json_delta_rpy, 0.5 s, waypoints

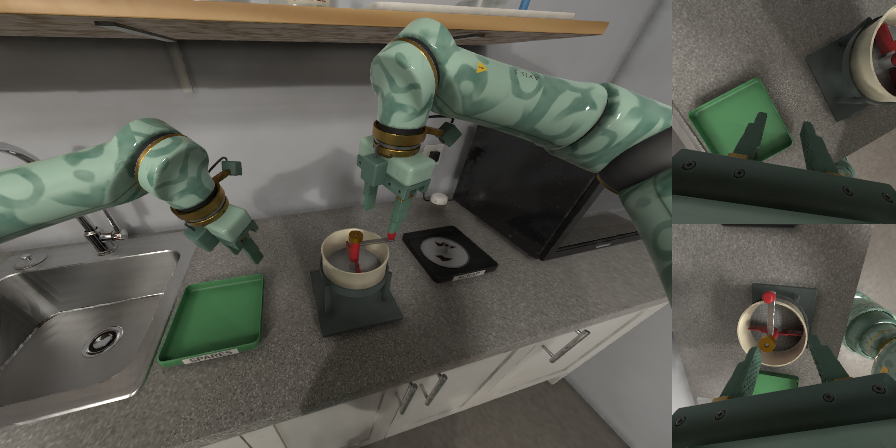R 452 -183 267, 13 -1 -99, -95 -28 -12, 59. L 500 64 191, 23 -21 -95, -67 -74 0, 43. Base. Head -15 35. Camera 151 -22 481, 79 -20 -58, -25 -97 0

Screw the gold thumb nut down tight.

{"right": {"position": {"x": -57.4, "y": -44.3, "z": 15.4}, "rotation": {"roll": -3.0, "pitch": -10.0, "yaw": 13.1}, "grip": 0.64}, "left": {"position": {"x": -0.1, "y": -0.1, "z": 0.1}}, "base": {"forward": 0.0, "left": 0.1, "turn_left": 0.0}}
